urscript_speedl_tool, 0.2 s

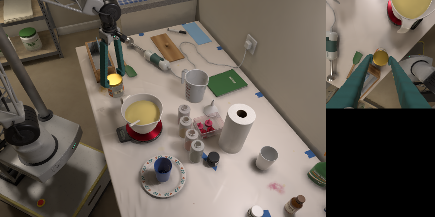R -262 922 978, -11 99 9, -62 0 -79, 86. Camera 1041, 0 77 64, 100 0 0

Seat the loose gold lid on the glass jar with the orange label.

speedl(in_tool([0.000, 0.000, 0.000, 0.00, 0.00, 0.00]), a=5)
rq_move(112)
